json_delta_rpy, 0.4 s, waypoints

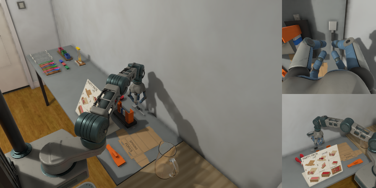R 689 237 105, 3 1 -100, 65 -76 1, 29, tips 0 -24 158, 24 0 157, 0 24 157, -24 0 157. Base. Camera -14 -651 1012, 51 62 -60, 79 -62 4

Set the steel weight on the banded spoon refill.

{"arm": {"position": {"x": 18.4, "y": -0.7, "z": -74.1}, "rotation": {"roll": 0.4, "pitch": -0.8, "yaw": -0.5}, "thumb": {"thumb_x": 0.0, "thumb_y": 0.1, "thumb_z": 0.0}, "index": {"index_x": -0.2, "index_y": 0.0, "index_z": 0.0}, "middle": {"middle_x": 0.0, "middle_y": 0.7, "middle_z": 0.1}, "ring": {"ring_x": -0.7, "ring_y": 0.0, "ring_z": -0.1}}}
